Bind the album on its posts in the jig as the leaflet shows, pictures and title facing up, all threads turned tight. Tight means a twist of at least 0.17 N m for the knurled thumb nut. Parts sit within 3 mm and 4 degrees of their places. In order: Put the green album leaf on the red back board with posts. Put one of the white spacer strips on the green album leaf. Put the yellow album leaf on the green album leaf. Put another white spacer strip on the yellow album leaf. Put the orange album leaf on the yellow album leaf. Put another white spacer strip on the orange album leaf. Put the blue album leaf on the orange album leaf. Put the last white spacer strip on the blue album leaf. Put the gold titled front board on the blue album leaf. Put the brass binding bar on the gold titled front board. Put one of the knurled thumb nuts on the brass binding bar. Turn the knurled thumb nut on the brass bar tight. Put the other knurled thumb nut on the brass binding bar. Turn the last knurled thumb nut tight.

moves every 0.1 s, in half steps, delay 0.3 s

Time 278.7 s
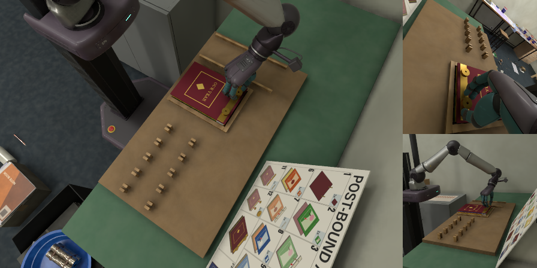C570 R526660342500600499420499440027t513525624i524566625m506566625r490543557l478541552e474558368

R500498504500342500500r500500502l500500502
R498498504500342500500r500500502e429444484
R500498504500342500500t500502500r500500502
R497498505500342500500r500500502l501500501
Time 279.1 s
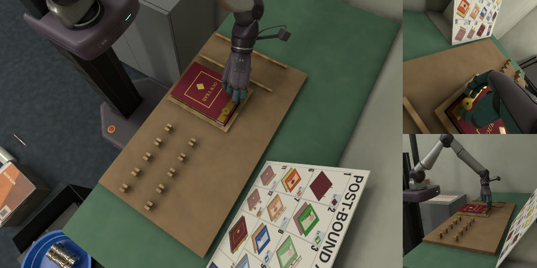C570 R527660342500600500492500400029t515524624i524569625m506568625r490541562l478540557e464545369

R494500506500342500500
R491500504502342501500m500500501r500499501
R490500501501342503500t499503500l500499501e456532401
R492496498500342500500e479544416
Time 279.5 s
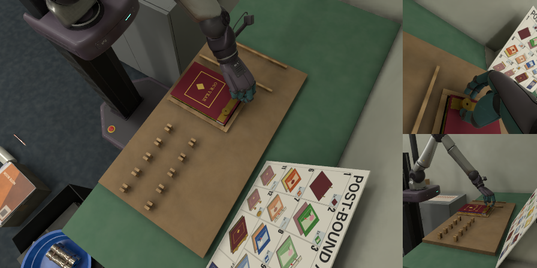C570 R528660342500600499572499431029t516524624i524569625m506568625r490541565l478540558e453537365

R494498499501342498500t499500500
R495498497503342499500
R496498495502342501500
R494500494502342501500
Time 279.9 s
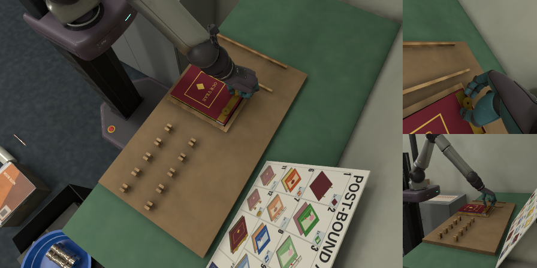C570 R527660343499600499599501512027t515526625i524569625m506568626r490540566l479539559e446540351

R494500494500342500500e577598483
R494500494501352503500
R496498495501392503500
R496498498501440503500
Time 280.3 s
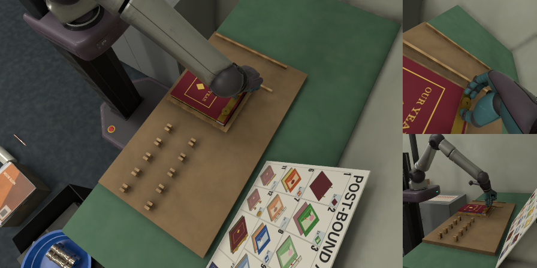C570 R527660343500600499553501585029t515525625i524569625m506568626r490540566l479539560e451552342

hold
hold
hold
hold
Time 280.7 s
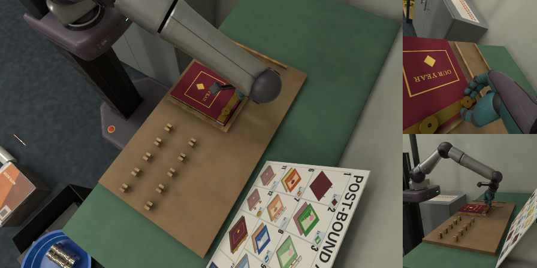C570 R527660343500600500490500599028t514525624i524569625m506568626r490540566l479539560e462564342

Rt501505500i500495500m500494500
R499500502
R499500502500502500500t500505500i499495500m500494500
Rt500499500i499495500m500494500
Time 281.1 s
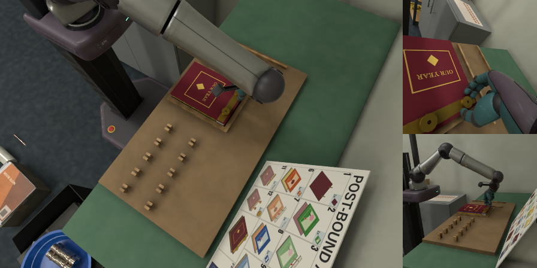C570 R526660342500600500487500599028t515525624i524568625m506568626r490540566l479539560e462565343

R499498502500504500500i500495500m500499499
R497498501500504500500i500495500
R498500499500506500500t501511498i500497499m500495498r500500499l500500499
R498500499500510500500t501520494i498494497m500490496r500500497l501500497
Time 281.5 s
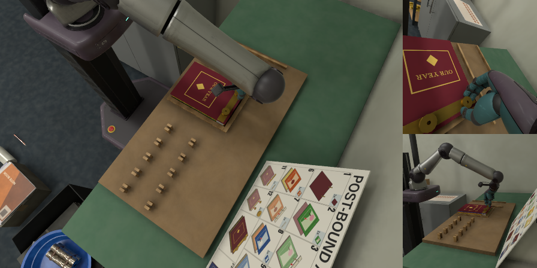C570 R527660343500600500488500599020t515527625i524562626m506562626r490540566l479539560e462565343

R498500499500528500500t501520494i498494497
R497498501499552497500i499493497m500490496r500500497l501501497
R499498502499590497500r500500497
R499498502501622498500r500500497l500500498
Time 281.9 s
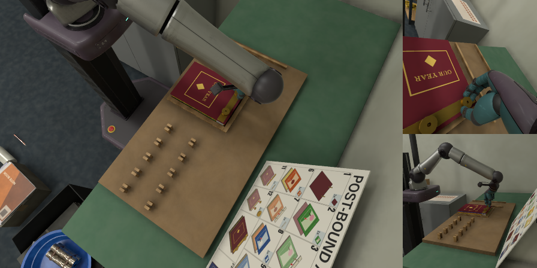C570 R527660343499600500492500600017t515529624i524561625m506561625r490540564l479539558e462564343

R500498500501644498500r500500497l500500498
R500498500501654498500e437412532
R498498499500658500500t502521493i498493498m499489496r500501497l500501498
R498498499500658500500t502524492i498492498m499488495l500501498
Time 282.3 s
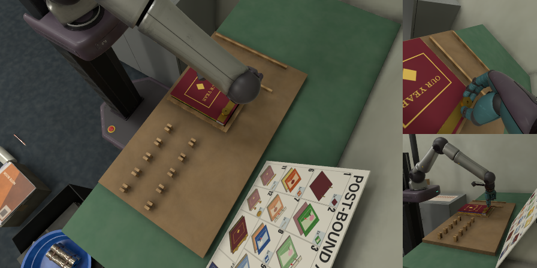C570 R527660343500600500542500591016t515529624i524560625m507561625r490540561l479540555e455557341

R496498498500658500500t502526491i498491497m499487494
R496498498498658499500r500501499l500501499
R496498498498656499500t503526491l500501499e545464606
R496498498496652498500m498487494r499501499
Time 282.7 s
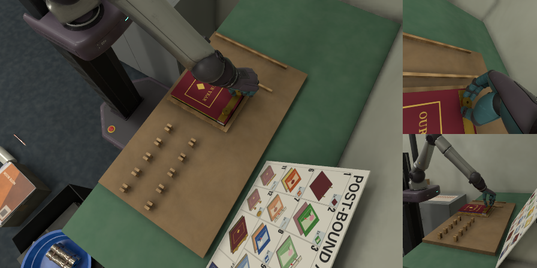C570 R527660343500600500597500525016t515529624i524559625m507560625r490541558l479541552e446543348

R496498498498650499500
R496498498497644501500
R495498502499626502500t504526491r500502499
R494498503499606502500
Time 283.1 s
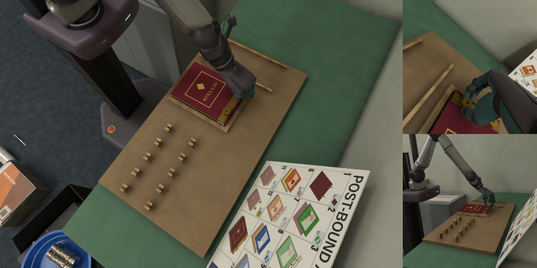C570 R527660342501600501581500442016t515529624i524559625m506560625r490542557l478542551e451537362

R494498503501590503500
R496498503499582502500
R497498501500578500500
R497498501500578500500
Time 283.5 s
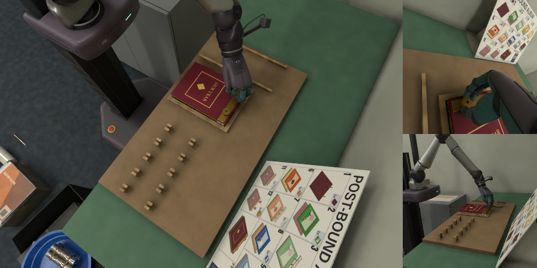C570 R527660342501600500525499403015t515530624i524560625m506561625r490543556l478542551e460540371

R497498501500578500500
R497498501500578500500
R496498500500578500500
R496498500502578501500t506523491i497489496m500486493
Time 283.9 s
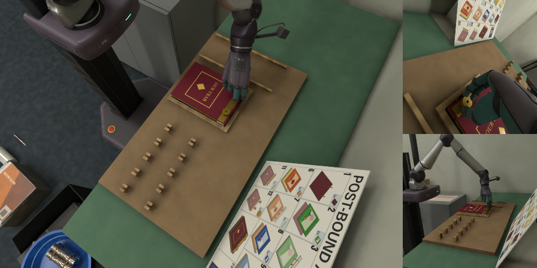C570 R527660342501600499480500402015t514531624i524560625m505560625r490543556l478542551e466545372

R496498500502578501500
R496498500500578500500
R496498500500580500500
R497498501500576500500
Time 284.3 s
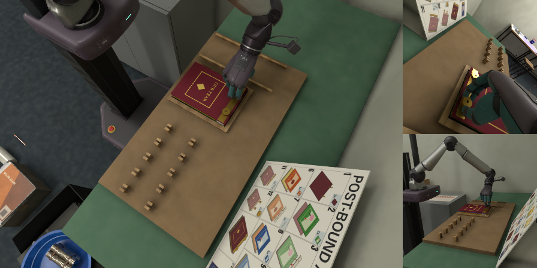C570 R527660342500600499440500420015t514531624i524560625m506560625r490543556l478542551e472552371

R497498501501556498500
R497498501501532498500t507524492
hold
hold
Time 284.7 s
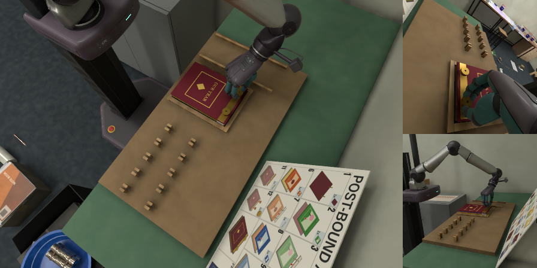C570 R527660342500600499411499453015t513530624i524560625m506560625r490543556l478542551e476560368

hold
R498498499500498500500t507520494i498491497m499489495
R498498499500496500500t503508498i499497499m500496498
R499498497500494500500t500499500i500501500m500501500
R498498499500486500500t500497500i500503500m501503500
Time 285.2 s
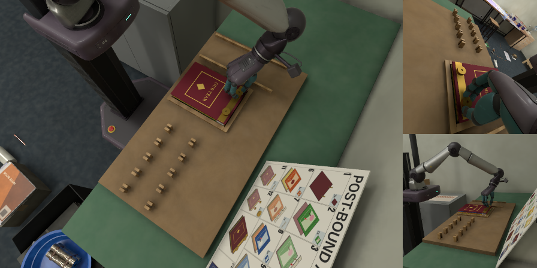C570 R527660342500600499408500462015t513530624i524560625m506560625r490543556l478542551e477562367

R499498497500452500500t500495500i500505500m500504500
R498498499500412500500t501495500i500506500m500507500r500499502l500500502
R498498499500380500500t502498500m500506500r500498506l500499504
R499498502500366500500i499503500m500503500r500498504l501498506
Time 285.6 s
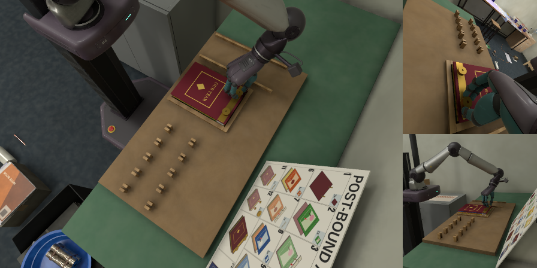C570 R527660342500600499409500459019t513528624i524562625m506563625r490543556l478542551e477562367

R497498501500362500500t501501500r500497504l500499503
R499498502500368500500m500499500r500498504l500500502e441432504
R496498503500404500500l500500502
R495498504500446500500
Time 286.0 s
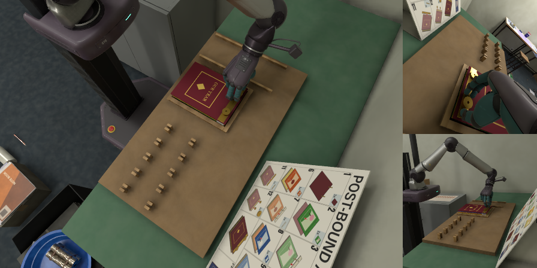C570 R527660342500600500445500416029t515524624i524568625m506569625r490541560l478540555e471553369

R496498503r500501502
Rl501500501
hold
Rl500499501
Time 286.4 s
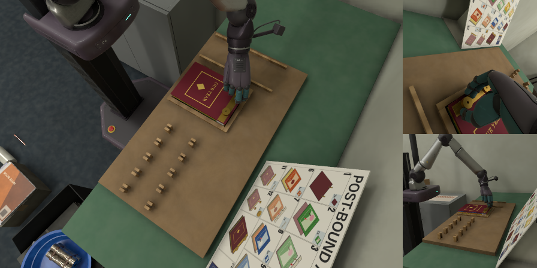C570 R527660342500600500502500400029t515525624i523569625m506568625r490539564l478540558e463544370

Rl500499501
hold
R497498496
hold
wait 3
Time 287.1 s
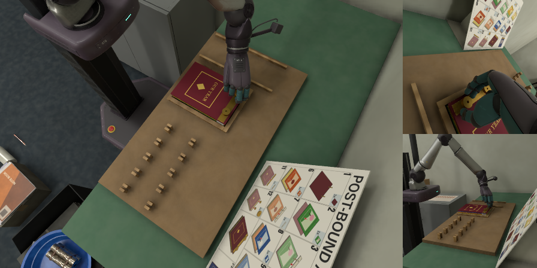C570 R527660342500600500504500400029t515525624i523569625m506568625r490540566l478539560e463543370

R497498501t500505500i500496500m500495500
hold
R497496501t501500500i500496500m500495500
R496496500500502500500t500499500i500496500m500495500
Ri500496500m500495500
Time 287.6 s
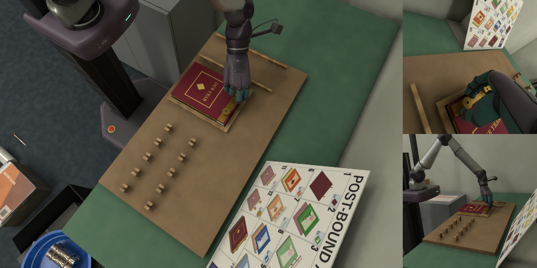C570 R527660342500600500504500400025t515527624i523567625m506566626r490540566l478539560e463543370

Ri500496500m500494500
Ri500496500m500500499
R497500501500504500500t500503500i500499500m500498499
R499500502500516500500t501512497i499496498m500493497r500500499l500500499
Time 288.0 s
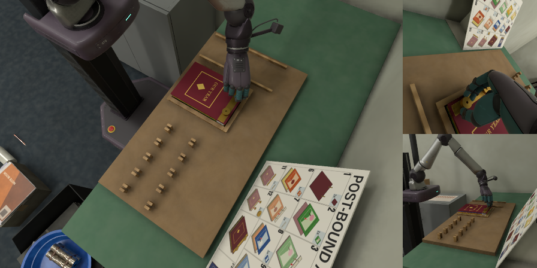C570 R527660342500600500503500400020t515526625i524561625m506561627r490540566l478539560e463543370

R497500501500530500500t501519495i499493497m500490496r500500497l501500497
R497498501500540500500i499492497m499490496
R497498501500546500500t502517495m499489495r500500497l501501497
R497498501500548500500r500500497l501501497
R497498501500546500500t504518495m500488495
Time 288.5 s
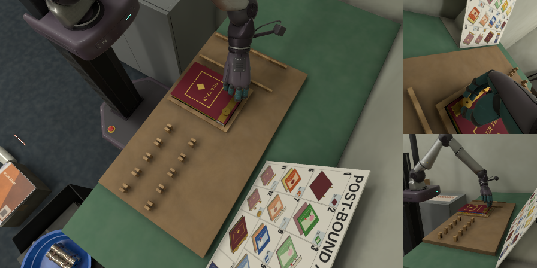C570 R527660342500600500493500400017t515528624i524560625m507561626r490540564l479539558e464544370

R497498501500532500500t505520494i498492498m499486494r500500497l500500498
Rt506522493i498491497m499484493l500500498
Rt507523492r500501497l500500498
Rm499483492l500501498
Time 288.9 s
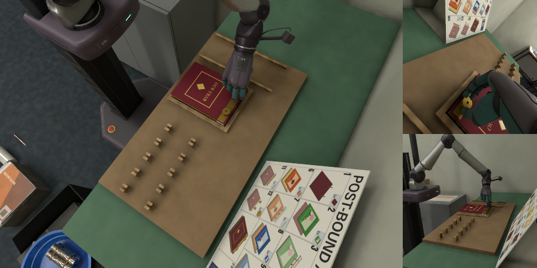C570 R527660342500600499468499405016t512529624i524559625m507562626r490540561l479540554e467548370

hold
Rr499501499
Rt504512497i499496498m499491496
Rt499500500i500499500m500499500r500500501l500499501
Rt500498500i500502500m500502500r501499501
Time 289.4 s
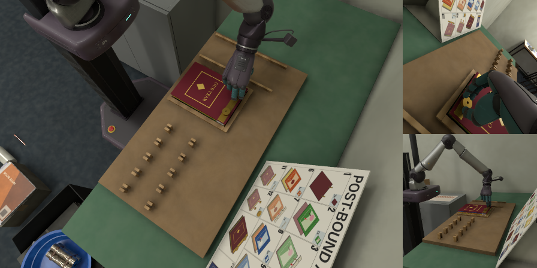C570 R527660342500600499464499407016t512529624i524559625m507562626r490541557l479541552e469549370

Rt500496500i500504500m500504500
Rt502491500i500511500m500510499r500500502l500500502
Rt502493500i500512500m499510498r500500502l501499504
Rt502498500i499508500m499505499r499501504l500499503
Ri499502500m499500500r499500504
Rt501501500r500500504l500500502
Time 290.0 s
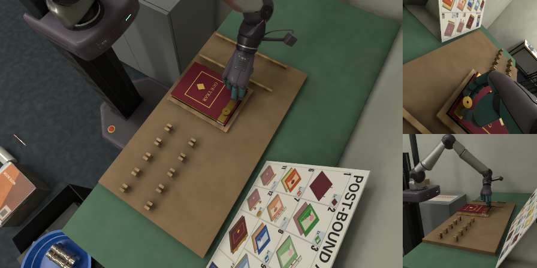C570 R527660342500600500464499407027t512524624i524564625m508568626r491540558l478540553e469549370

Rr500500502
Rt501500500m500499500r500500502l501500502
Rr500500502l501500502
R496488500
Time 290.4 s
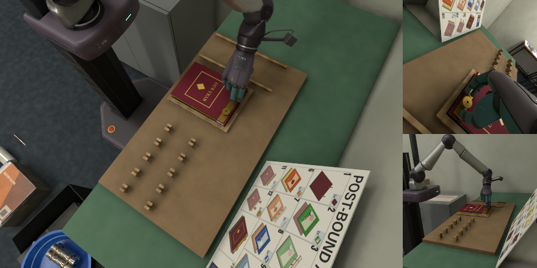C570 R527660342500600500464499407035t514522624i524572625m506572626r490541563l478539556e469549370

R496470500l500500501
R488448505
R475432514
R461420522
R452412526
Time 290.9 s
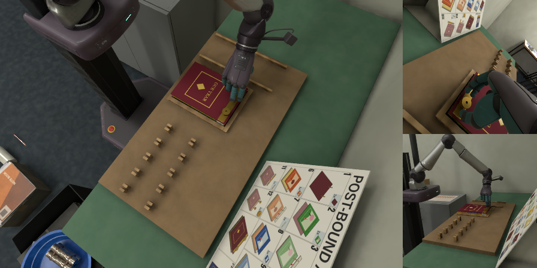C570 R527658342500600499464499407035t515522624i523571625m506571625r490541566l479539559e468548370

R453412529
R457422525e444448524
R467442519e459462521
R479466509
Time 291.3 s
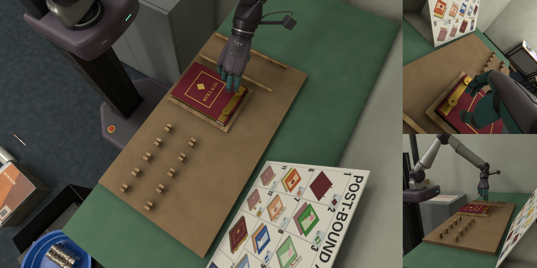C570 R522646345500600499464500407035t515522624i523571625m506571625r490541566l479539559e460540372

hold
hold
hold
R497498501
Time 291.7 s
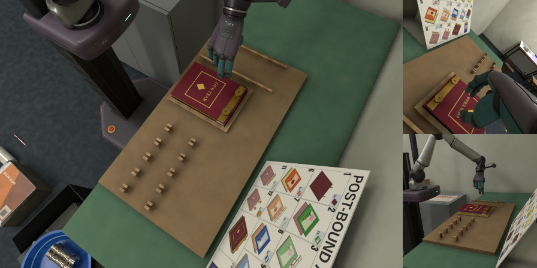C570 R517636349500600499464499407035t515522624i523571625m506571625r490541566l479539559e452532376

hold
hold
hold
hold
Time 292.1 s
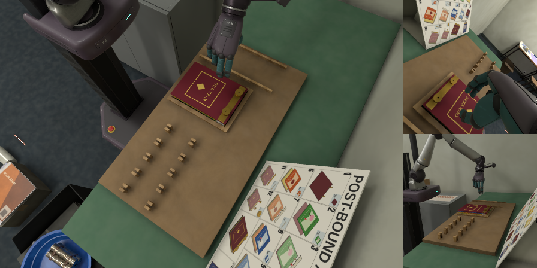C570 R516635349500600500464499407035t515522624i523571625m506571625r490541566l479539559e452532376

hold
hold
hold
hold
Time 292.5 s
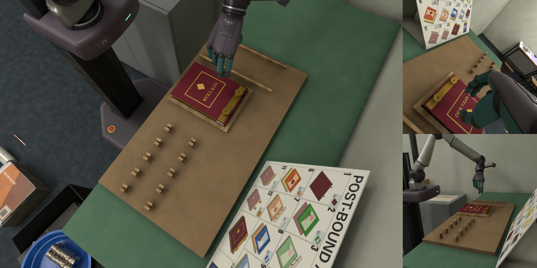C570 R516635349500600500464499407035t515522624i523571625m506571625r490541566l479539559e452532376

done
